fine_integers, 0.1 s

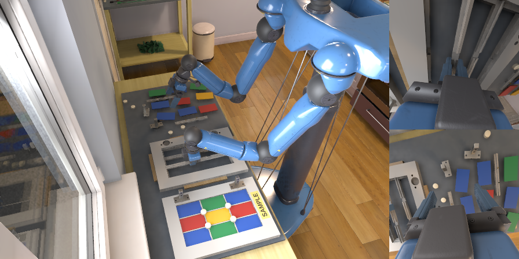R 526 -279 171, 43 -5 -90, -2 -100 5, 94. L 502 32 43, -2 -20 -98, 0 -98 20, 15. Base. Camera 700 872 1152, -17 -67 -72, -97 26 -1
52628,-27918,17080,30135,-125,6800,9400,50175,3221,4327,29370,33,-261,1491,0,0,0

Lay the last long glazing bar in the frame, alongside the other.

52715,-27704,17139,30115,-116,6782,9400,50223,3927,3309,29724,-103,-163,50,-9,16,2
